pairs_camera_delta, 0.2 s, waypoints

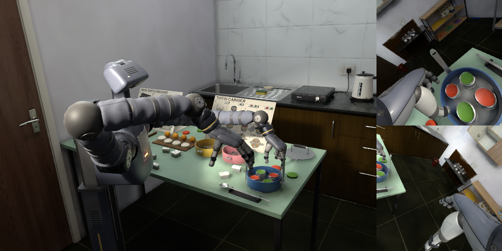R 133 117 965, 7 94 33, 99 -3 -11, 96, tips 15 -12 123, 21 106 124, 4 106 125, -13 107 122, -28 104 102. L 402 177 1433, -2 96 29, -71 -22 67, 43, tips 15 -7 124, 15 -86 126, 6 -44 74, -10 -40 66, -22 -39 60. Base. Camera 764, -7 -94 -33

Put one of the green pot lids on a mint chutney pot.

R: position x=+0 y=+0 z=+0 | L: position x=+24 y=-2 z=+7 rotation rx=+0.5 ry=-8.6 rz=-4.3 grip=-1 thumb thumb_x=+0 thumb_y=-1 thumb_z=+0 index index_x=+0 index_y=+0 index_z=+0 middle middle_x=+0 middle_y=+0 middle_z=+0 ring ring_x=+0 ring_y=+0 ring_z=+0 little little_x=+0 little_y=+0 little_z=+0 | base forward=+0 left=+0 turn_left=+0.0
